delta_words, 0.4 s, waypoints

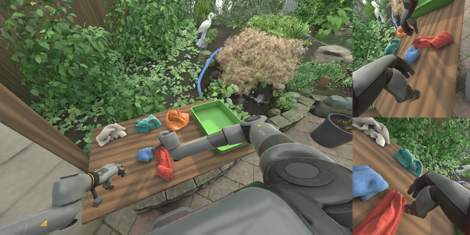R -83 669 391, -1 100 1, -37 -2 93, 28, tips 17 25 123, 26 69 125, 6 69 125, -15 69 121. L -288 620 163, -4 100 -8, -35 -9 -93, 44, tips 17 -16 123, 26 -77 125, 6 -77 125, -15 -77 121. Base. Camera 745, 0 73 68, 100 0 0

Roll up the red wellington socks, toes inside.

R right 26 up 22 near 37 tipaway 2 cw 12 open 11t500494500i500505500m500506500r500506500 L right 0 open 1t500500500i500501500m500500500r500500500 B500500500
